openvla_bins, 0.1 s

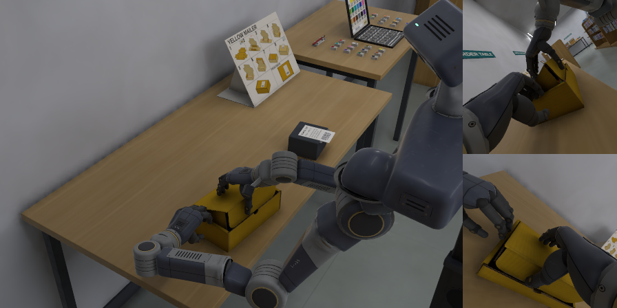R 7 134 1454, -15 74 66, -75 -52 41, 86, tips 15 -5 124, 21 97 125, 4 97 126, -13 98 122, -28 98 106. L -76 207 1411, 33 27 90, -37 92 -14, 31, tips 15 -24 124, 21 -70 125, 4 -70 125, -13 -71 122, -27 -73 109. Base. Camera 1040, 1 -82 -57

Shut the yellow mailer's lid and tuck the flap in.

128 128 128 128 128 128 189 128 128 128 128 128 128 128 128 128 128 128 128 128 128 128 128 128 128 128 128 128 44 128 128 128 128 128 128 128 128 128 128 128 128 128 128 128 128 128 128
